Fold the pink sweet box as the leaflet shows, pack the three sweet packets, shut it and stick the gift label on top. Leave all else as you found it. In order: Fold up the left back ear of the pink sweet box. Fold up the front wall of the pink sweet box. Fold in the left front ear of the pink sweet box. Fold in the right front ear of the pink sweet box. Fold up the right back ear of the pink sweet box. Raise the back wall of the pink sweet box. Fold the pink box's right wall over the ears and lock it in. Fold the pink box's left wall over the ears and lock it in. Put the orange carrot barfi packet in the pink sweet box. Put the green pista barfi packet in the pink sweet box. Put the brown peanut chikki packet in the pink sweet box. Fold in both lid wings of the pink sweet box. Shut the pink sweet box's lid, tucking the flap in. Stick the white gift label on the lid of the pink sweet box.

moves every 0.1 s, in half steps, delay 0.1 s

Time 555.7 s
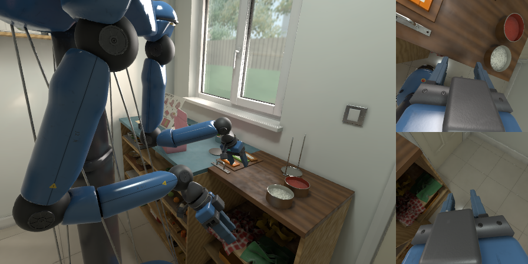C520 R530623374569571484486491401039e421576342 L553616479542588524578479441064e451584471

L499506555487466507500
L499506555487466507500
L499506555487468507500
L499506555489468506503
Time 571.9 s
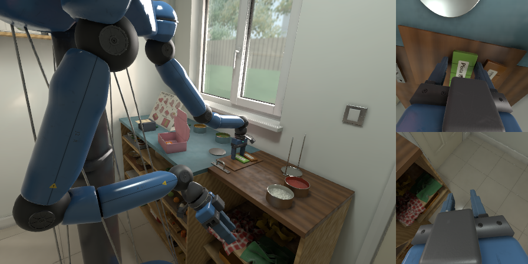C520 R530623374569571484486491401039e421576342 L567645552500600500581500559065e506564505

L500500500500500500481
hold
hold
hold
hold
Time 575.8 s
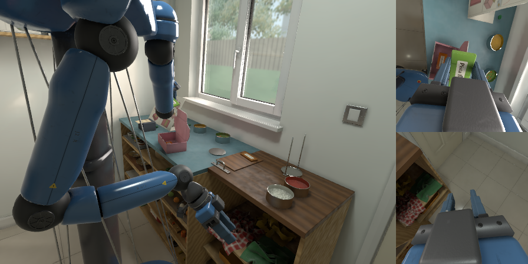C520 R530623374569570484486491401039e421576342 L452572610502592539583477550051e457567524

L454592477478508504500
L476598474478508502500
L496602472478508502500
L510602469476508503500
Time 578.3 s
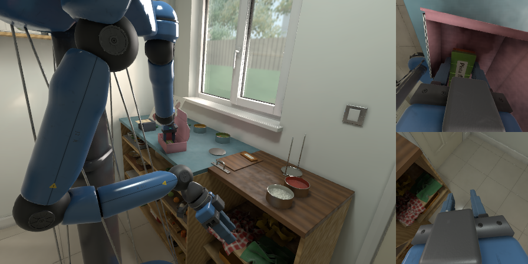C520 R530623374569571484486491401039e421576342 L453643595500600500591500542051e458572517

hold
hold
hold
hold
R482500502 L500482500
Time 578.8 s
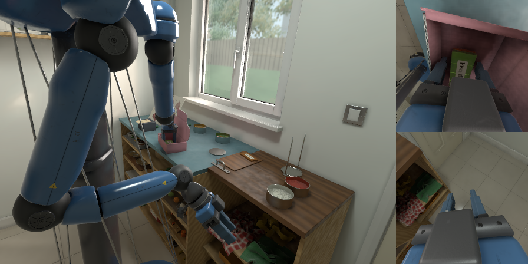C520 R530623374569570484486491401039e421576342 L453643595500600500591500542068e458572516

R464500501 L498460498
R453498501 L495436497
R451500502 L489422496
R453500501 L471430498500502500500
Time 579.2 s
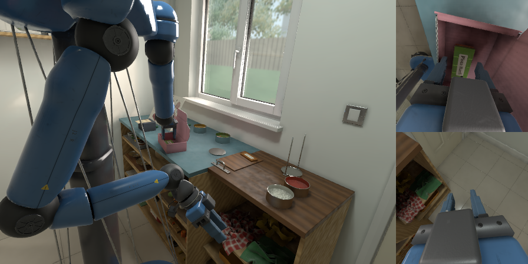C520 R520623375569570484486491401039e420573332 L452630595500600500591500542068e458573515

R460500502 L453448499
R478500502 L445474503498502500500
R494500501 L445494503
L449502500500500500500
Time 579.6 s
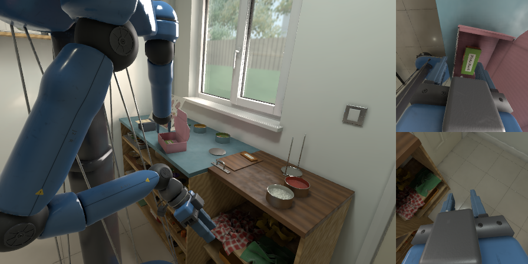C520 R515623375569570484486491401039e421570326 L443623595500600500591500541068e455572516

L456502497502498500500
R500500500 L475500497
hold
hold
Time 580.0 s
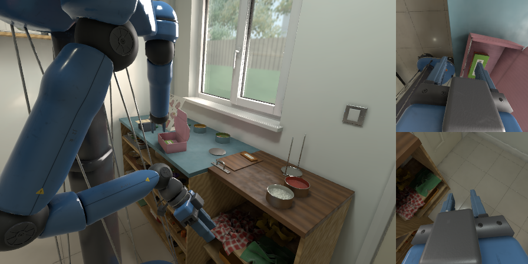C520 R515622375569570484486491401039e421570326 L435624594500600500591500542068e451572516

hold
L500500500
hold
B503500501
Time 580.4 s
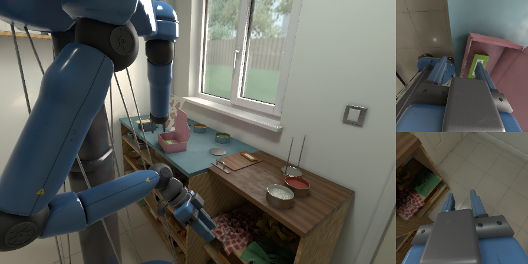C520 R515623375569571484486491401039e421570326 L435624594500600500591500542068e451572516

B510500505
B520501511
B529501516
B535501518
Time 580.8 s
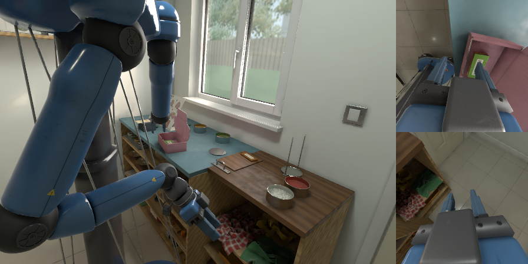C520 R521622377570570486488492401039e427570325 L436624594501600500590499544068e454572516

B536502519
B533502518
B527501515
B518501510
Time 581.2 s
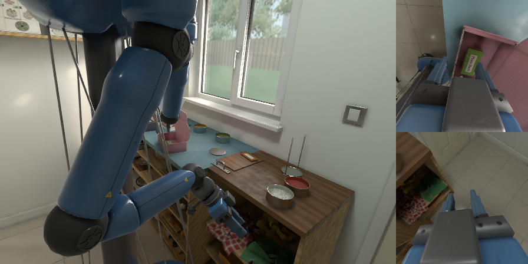C520 R541623381570571489494491401039e448570325 L443624594499600500587500549068e464572517

B507501504
hold
hold
hold
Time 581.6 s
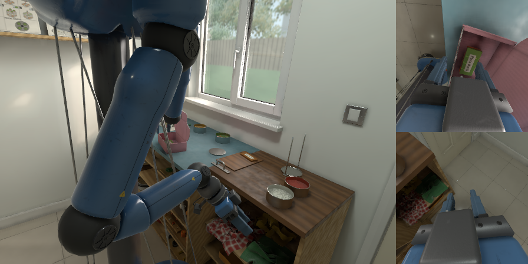C520 R543623383570571490495491401039e454570325 L443624594500600500587500550068e467572517

hold
hold
hold
hold
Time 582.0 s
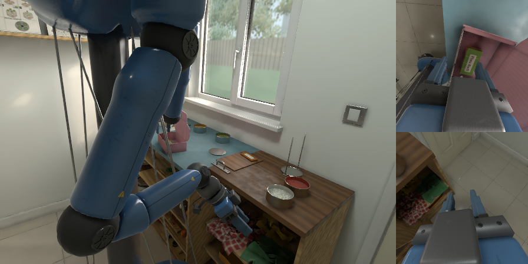C520 R543623383570571490495491401039e454570325 L444624594500600500587500550068e467572517

hold
L495480507502498502500
L493458518506496507500
L489436529510496510500
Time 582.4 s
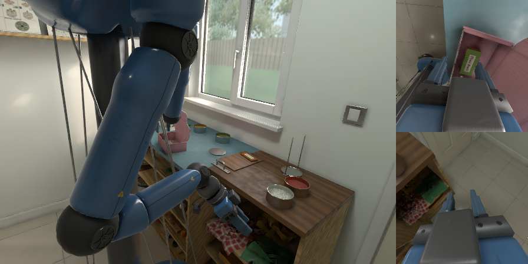C520 R543622383570570490495491401039e454570325 L443621595499600502586500551068e467571518

L489416537513494512500
L494404540515492513500
L500402539517492513500
L509400535518490511500
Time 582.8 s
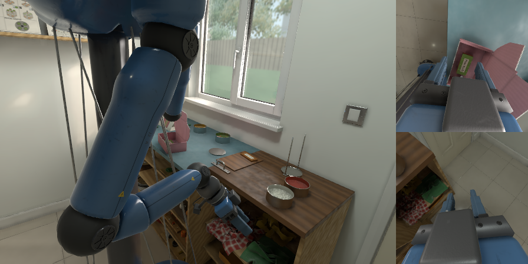C520 R543623383570571490495491401039e454570325 L441602603489599512583503555068e467569522

L522400530520490508500
L540406527522492506500
L560418523521492502500
L577434517520494498500
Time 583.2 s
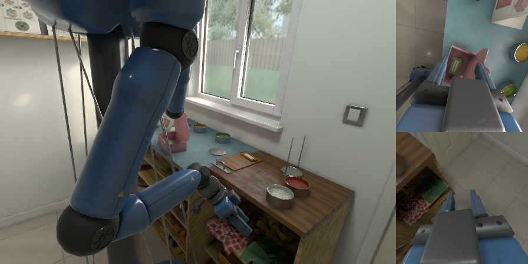C520 R543623383570570490495491401039e454570325 L450578610482594528579497562068e471566527

L590452512520496496500
L601474506515498493500
L608490499510500490500
L607504493506504489500
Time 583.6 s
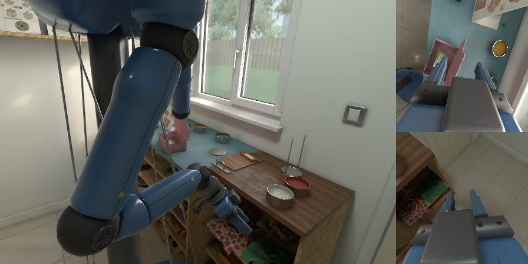C520 R543623383570570490495491401039e454570325 L469571612485591538577487562068e478567527

L606516489502504489500
L605522485498504490500
L602530481496506491500
L599534476494506491500
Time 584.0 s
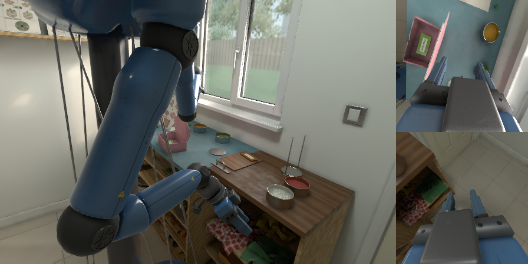C520 R543623383570571490495491401039e454570325 L495576608494592539578480560068e489570522

L598538472494506491500
L596542468493508493500
L593544465491508494500
L590544461489506496500
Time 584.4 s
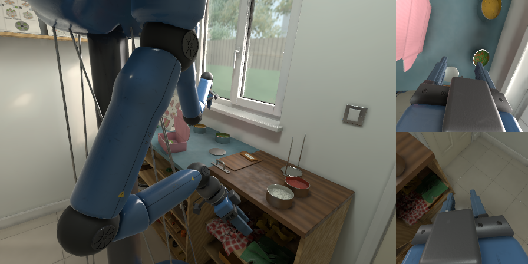C520 R543623383570571490495491401039e454570325 L517585601501594533580479557068e495572517

L587546458489506496500
L587548456487508497500
L585548454487508498500
L582550451488506500500
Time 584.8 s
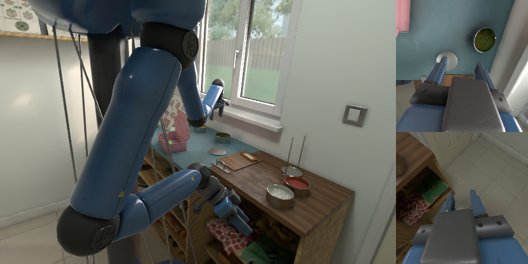C520 R543623383570571490495491401039e454570325 L534595593503597525582483555068e500573514

L579550447488506500500
L576550444488508500500
L574550442486508501500
L574548440486506503500
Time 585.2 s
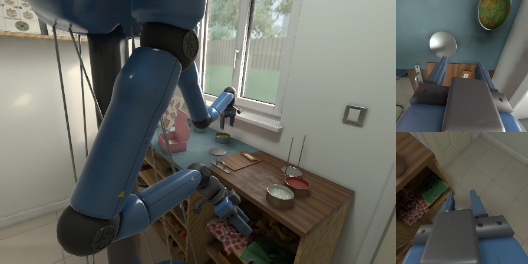C520 R543623383570571490495491401039e454570325 L552606581503599516585489552068e506573510

L573546438488506502500
L575544438488506502500
L578540439488506502500
L576534444490506502500
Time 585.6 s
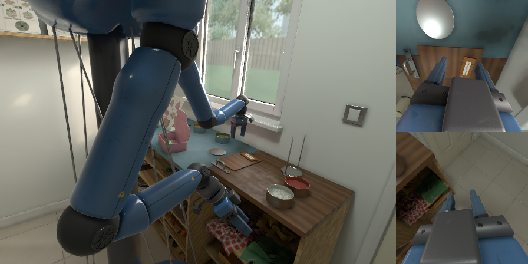C520 R543623383570570490495491401039e454570325 L569617567501600506587496548068e512572507

L575526448492506502500
L563518459494504499500
L545510472496502499500
L522504485
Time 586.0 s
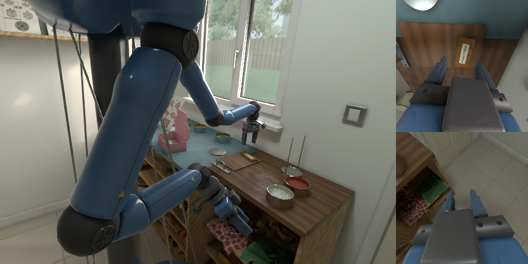C520 R543623383570571490495491401039e454570325 L584622557500600500589500545068e521568506

L505498497
hold
hold
L500518500
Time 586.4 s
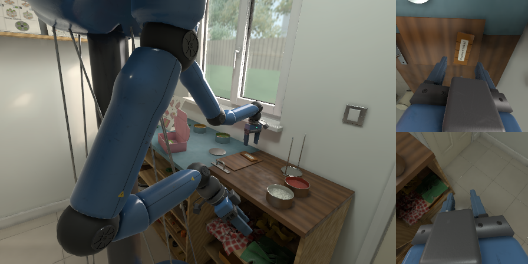C520 R543623383570570490495491401039e454570325 L585622556500600500589500545068e523567506

L502538500
L502556500
L500568500
L500562500
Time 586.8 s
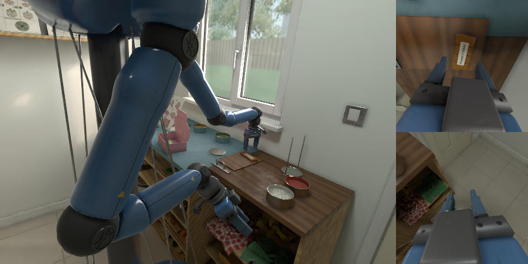C520 R543623383570571490495491401039e454570325 L586632556500600500589500545068e523567506

L500550502
L500540500
L500534498
L500518500
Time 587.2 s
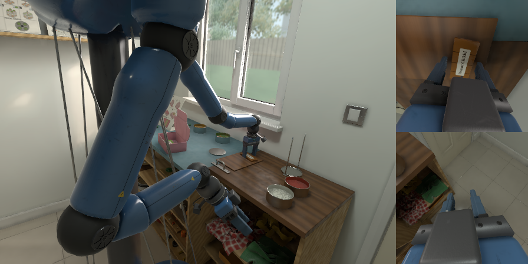C520 R543623383570571490495491401039e454570325 L586644556500600500589500545068e525565508

hold
hold
L500500500500500500478
hold
hold
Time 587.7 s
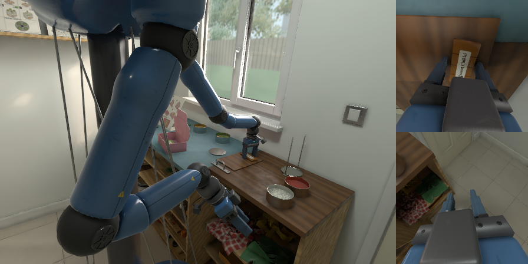C520 R543623383570571490495491401039e454570325 L586645556500600500589500545068e526564508

hold
hold
hold
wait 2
L500478500500500500504
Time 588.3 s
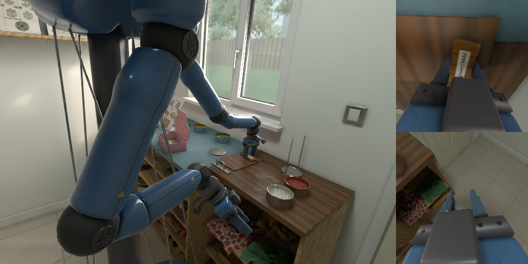C520 R543623383570571490495491401039e454570325 L586645556500600500589500545051e526564508

L498454500
L496430501
L491416506500500500500
L469422527502498498500
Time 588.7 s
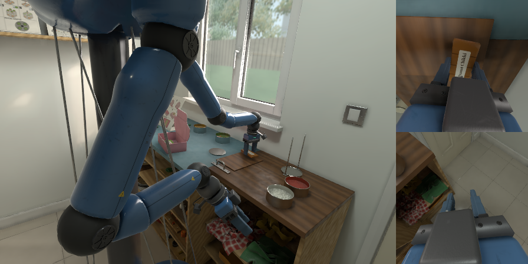C520 R543623383570571490495491401039e454570325 L585633556500600500589500545051e523567506

L442438548504494497500
L431448561505494497500
L430452567507496494500
L432450567509496494500
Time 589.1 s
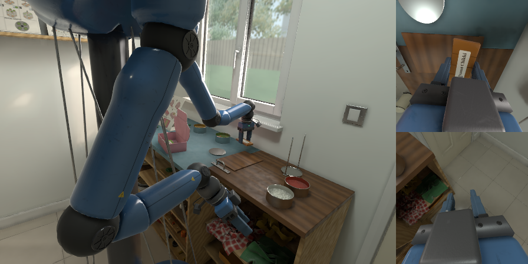C520 R543623383570571490495491401039e454570325 L575621565503600503588496548051e517570507

L431448563511496496500
L433444561513496495500
L432442559513496495500
L430440555511496496500
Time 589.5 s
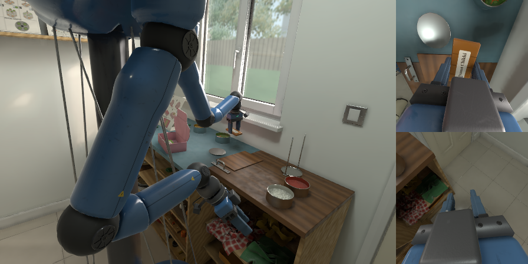C520 R543623383570571490495491401039e454570325 L560609580508599511586488550051e509571511

L429440553513496495500
L427440552514498497500
L424440548514498499500
L421440543516498499500
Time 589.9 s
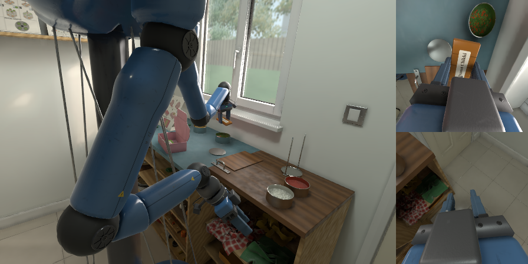C520 R543623383570571490495491401039e454570325 L544596591511597521584480550051e503571514

L418442539515498501500
L415444536515496501500
L413444534515496501500
L408448529515498503500
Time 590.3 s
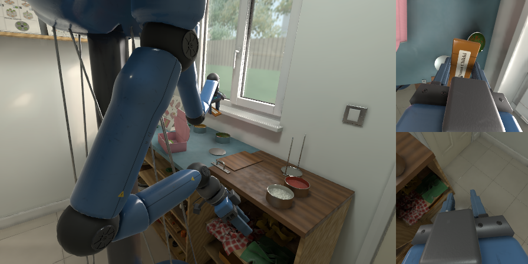C520 R543623383570571490495491401039e454570325 L525583600511594533583474549051e497571518

L405450525513498505500
L404456518512496508500
L401460514512496510500
L398464510510498510500
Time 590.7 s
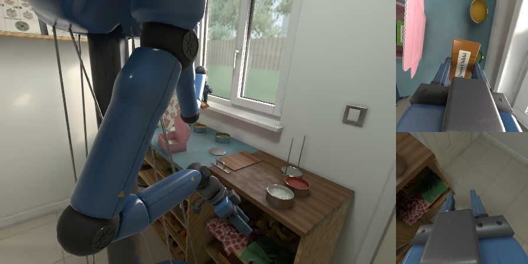C520 R543623383570570490495491401039e454570325 L504572606507590542583471548051e489570521

L397470507508498511500
L394480501506498511500
L391490498502498512500
L393504493498498513500
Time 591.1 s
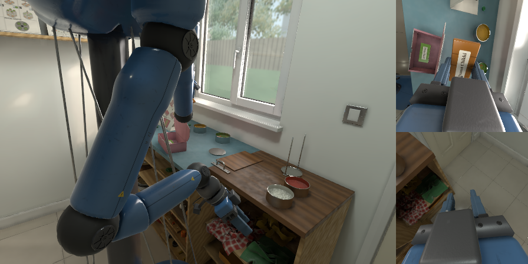C520 R543623383570571490495491401039e454570325 L481566607499587548585475547051e481570522

L396520488494498511500
L405542485488500511500
L417562482484502509500
L435578481479502506500
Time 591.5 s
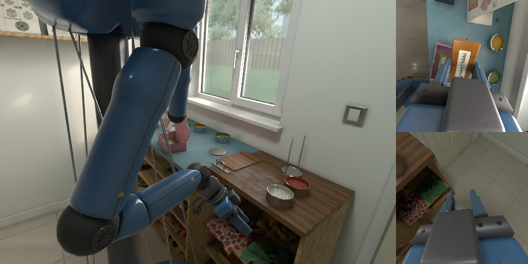C520 R543623383570570490495491401039e454570325 L458570605492589544586484548051e473571520

L455590479476504501500
L474600475475506497500
L490604471477506497500
L504602471476506495500
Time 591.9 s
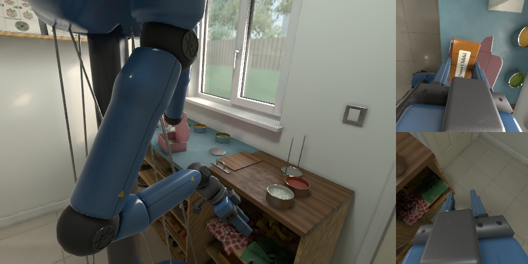C520 R543623383570571490495491401039e454570325 L447593600492596526588495547051e469573515

L514600469474506495500
L522594467476506495500
L528586466478504494500
L523568471482504493500
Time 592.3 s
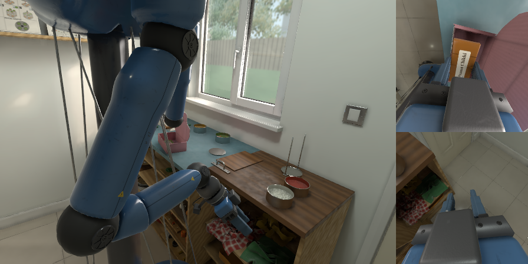C520 R543623383570571490495491401039e454570325 L450616593497600507590499543051e471575512

L516546480489504496500
L508522490495502497500
hold
hold
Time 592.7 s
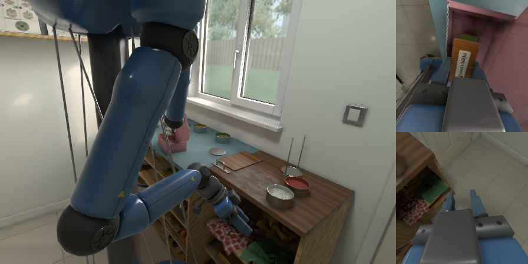C520 R543623383570571490495491401039e454570325 L453625589500600500591500541051e471575512

hold
hold
hold
L509516504
L516536507
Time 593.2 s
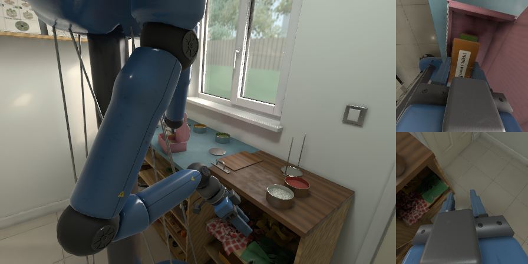C520 R543623383570571490495491401039e454570325 L454625589500600500591500542051e471575512

L513552505
L504558501
L500552500
L498536500500500500517
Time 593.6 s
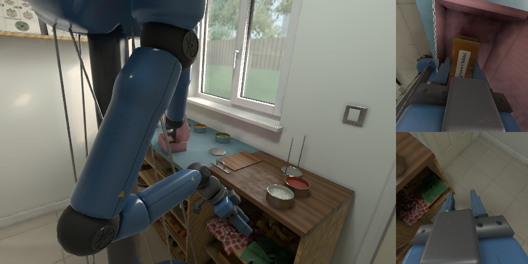C520 R543623383570571490495491401039e454570325 L456637590500600500591500541051e472575512

L500518500
hold
hold
hold
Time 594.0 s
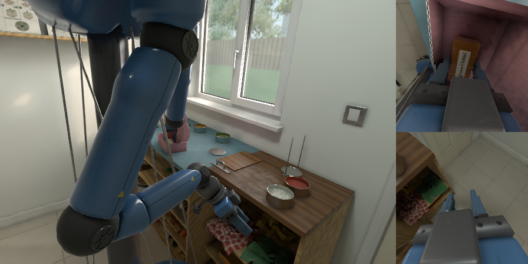C520 R543623383570571490495491401039e454570325 L456640590500600500591500541064e472575512

hold
hold
hold
L500482498
L498462498500500500503
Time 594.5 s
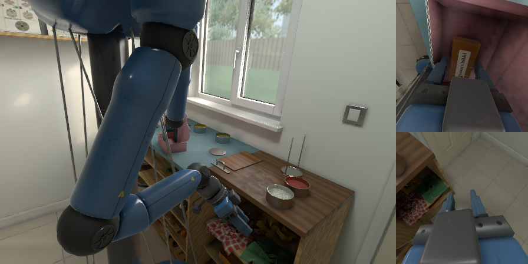C520 R543623383570570490495491401039e454570325 L456639590500600500591500541068e472575512

L493444497
L489436494
L484444493
L484462493500500500503
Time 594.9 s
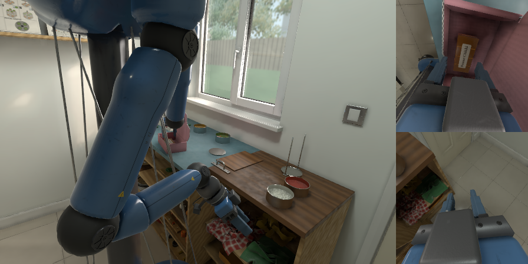C520 R543623383570571490495491401039e454570325 L454627589500600500591500541068e472575511

L491480496500500500503
hold
hold
hold
hold
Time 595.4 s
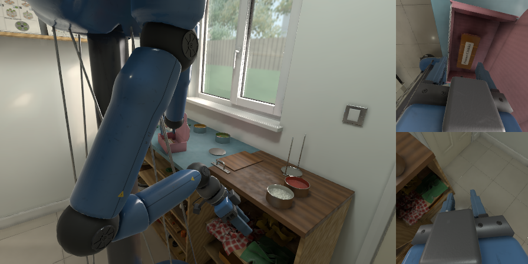C520 R543623383570571490495491401039e454570325 L452624588500600500591500542071e471576511

hold
B499501500
B496503502
B491506504
B486510506
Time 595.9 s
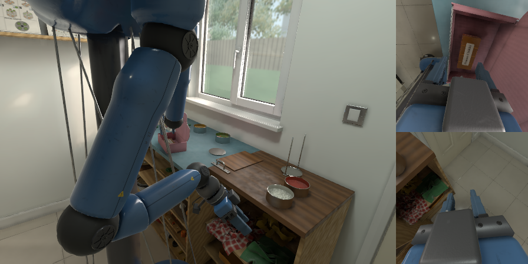C520 R542623384570571491495492400039e454570325 L451624589500600500591500542071e470575512

B481513507
B477516509
B474519511
B471521513
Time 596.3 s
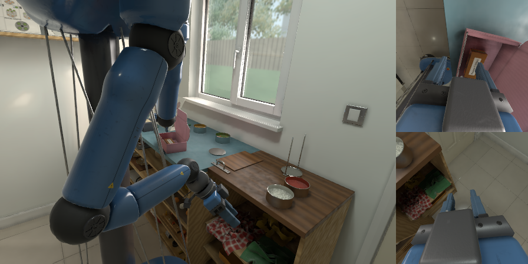C520 R534623392570571492498491400039e448570331 L437624595500600500590500544071e460575517

B468523513
B465525514
B463526515
B461526516
